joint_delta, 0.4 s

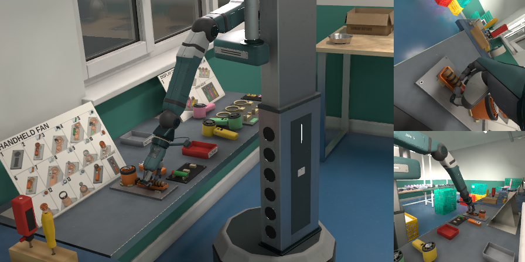R joints -97 89 58 -7 -15, -27 676 22, 15 8 -99, -32 95 3, 10, tips 17 29 106, 18 65 107, 6 43 75. Torso joints 795. Base. Camera -1510 1743 939, 70 -61 -37, -67 -74 -6

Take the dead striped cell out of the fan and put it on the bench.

R500504496500500493t501502501i501492500m500501500 B500500500
